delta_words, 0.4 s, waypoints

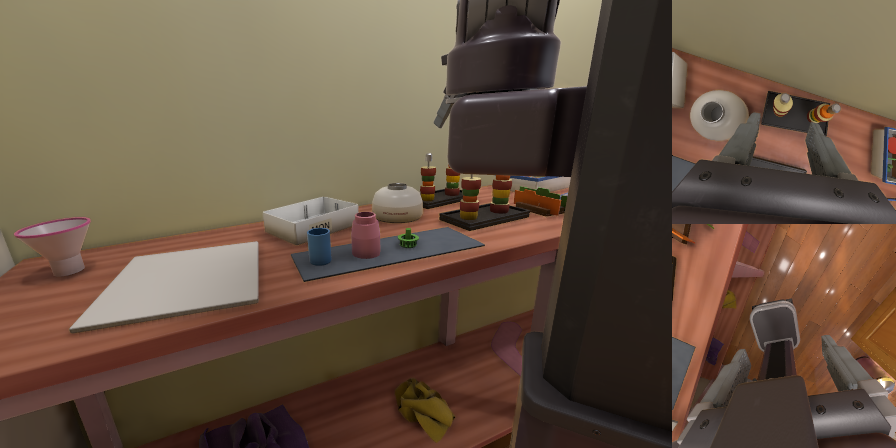R 624 33 552, 0 100 0, 87 0 -49, 94. L 315 27 953, -27 84 48, 87 0 49, 60. Base. Camera 1141, -2 31 95, 100 5 0

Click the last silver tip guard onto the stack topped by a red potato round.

done
